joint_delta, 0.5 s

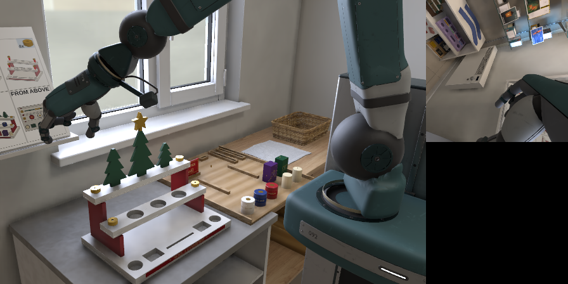R joints 51 4 120 9 -46, 379 -419 1203, -15 -50 -85, 96 -28 0, 38, tips 15 10 124, 15 83 125, 6 44 74. Torso joints 740. Base. Camera 672 210 1439, -69 -64 -35, -69 73 3

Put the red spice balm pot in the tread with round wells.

R501499501500500501t500500500i500500500m500500500 B440500499
